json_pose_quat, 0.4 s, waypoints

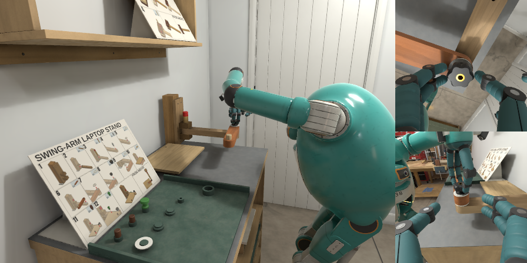R 489 -228 180, -12 98 -17, 99 12 0, 70, tips 0 -44 145, 12 42 147, -12 43 147. L 476 -114 176, 2 1 -100, 49 -87 0, 46, tips 0 31 145, 12 -32 146, -12 -31 146. Base. Camera 39 1124 510, 45 -85 -29, -89 -46 -3
{"right": {"position": [0.489, -0.228, 0.180], "rotation": [0.485, -0.507, -0.571, -0.427], "gripper": 0.070, "thumb": [0.000, -0.044, 0.145], "index": [0.012, 0.042, 0.147], "middle": [-0.012, 0.043, 0.147]}, "left": {"position": [0.476, -0.114, 0.176], "rotation": [0.004, -0.968, -0.251, -0.012], "gripper": 0.046, "thumb": [0.000, 0.031, 0.145], "index": [0.012, -0.032, 0.146], "middle": [-0.012, -0.031, 0.146]}, "base": [0.000, 0.000, 0.000]}

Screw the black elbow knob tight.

{"right": {"position": [0.489, -0.227, 0.181], "index": [0.012, 0.043, 0.147], "middle": [-0.012, 0.043, 0.146]}, "left": {"position": [0.475, -0.114, 0.176], "rotation": [-0.003, -0.788, -0.615, -0.014], "gripper": 0.055, "thumb": [0.000, 0.037, 0.145], "index": [0.012, -0.036, 0.146], "middle": [-0.012, -0.036, 0.146]}}
